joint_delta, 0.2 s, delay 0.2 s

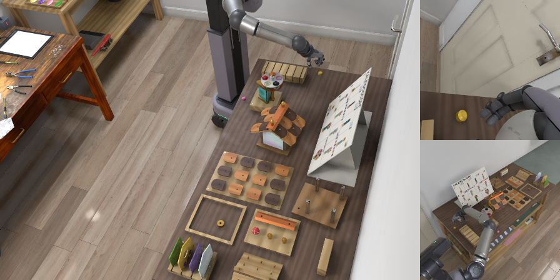R joints 117 52 47 77 -38 -48 -56, 572 -237 86, 0 -1 -100, 57 82 -1, 28, tips 13 19 105, 20 59 105, 6 60 106, -8 34 55. Torso joints 737. Base. Camera 1224 -1727 1527, -45 46 -77, 81 57 -13

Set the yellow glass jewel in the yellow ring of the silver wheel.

R418437524463531551466501t500500500r500500499 B500500500
